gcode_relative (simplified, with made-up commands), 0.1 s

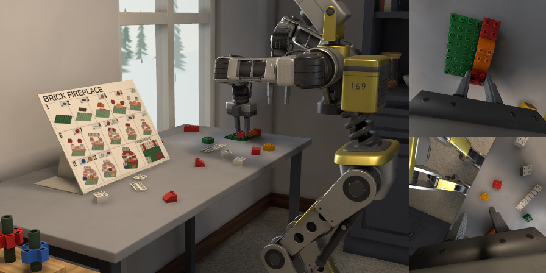R 240 -50 182, 0 0 -100, 75 66 0, 50. L 419 -139 34, -2 -12 -99, -99 15 0, 30. Base. Camera -439 1731 479, 47 -86 -22, -88 -48 0

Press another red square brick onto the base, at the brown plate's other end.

T2 G91 G1 X0.0 Y0.0 Z-1.3 A0.0 B0.0 C0.0 S0.0
